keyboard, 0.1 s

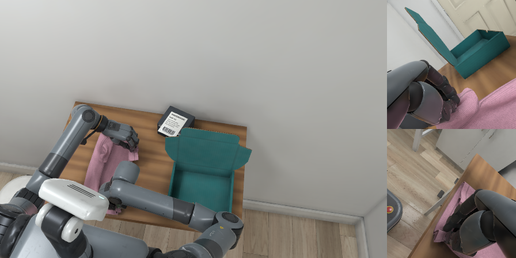R -180 1291 586, 27 96 -3, -96 27 12, 0, tips 16 43 122, 24 56 125, 6 56 124, -13 50 121. L -150 1240 800, 32 94 -4, -94 33 11, 0, tips 16 -49 119, 24 -55 124, 6 -55 124, -13 -51 121. Base. Camera 1323, 6 81 59, 100 -8 0

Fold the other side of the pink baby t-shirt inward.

R> a1 l1 L> a8 f1 w1 l2
